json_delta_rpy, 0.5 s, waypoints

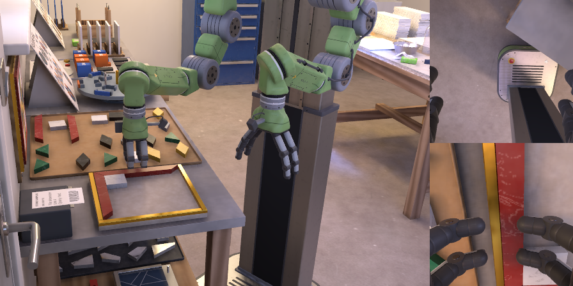R 452 -153 43, 0 -1 -100, 55 84 -1, 28, tips 18 -22 131, 18 22 131, -18 22 131, -18 -22 130. L 330 206 137, 0 0 -100, 0 -100 0, 126, tips 18 74 147, 18 -74 147, -18 -74 147, -18 74 147. Base. Camera 1304 841 682, -71 -59 -40, -65 76 5

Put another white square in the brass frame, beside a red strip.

{"right": {"position": {"x": -19.7, "y": -183.2, "z": 2.1}, "rotation": {"roll": -0.3, "pitch": -0.2, "yaw": -14.8}, "grip": 0.40, "thumb": {"thumb_x": 0.0, "thumb_y": -11.0, "thumb_z": 1.0}, "index": {"index_x": 0.0, "index_y": 11.0, "index_z": 1.0}, "middle": {"middle_x": 0.0, "middle_y": 11.0, "middle_z": 1.0}, "ring": {"ring_x": 0.0, "ring_y": -11.0, "ring_z": 1.0}}, "left": {"position": {"x": -0.2, "y": -0.4, "z": 0.2}}, "base": {"forward": 0.1, "left": 0.0, "turn_left": 0.0}}
